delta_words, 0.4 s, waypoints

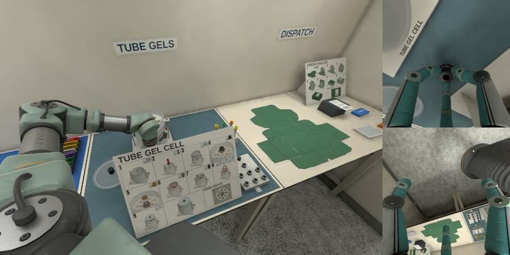R 541 203 -95, 0 100 0, -84 0 54, 142, tips 0 -82 147, 71 41 147, -71 41 147. L -167 611 454, 0 100 0, 100 0 -3, 24, tips 0 19 146, 17 -10 147, -19 -10 147. Base. Head 33 40. Camera 1502, 0 65 76, 100 0 0

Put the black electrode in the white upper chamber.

R right 0 L left 3 up 138 away 13 tipaway 0 close 15t500487494i481511489m520511489 B500500500
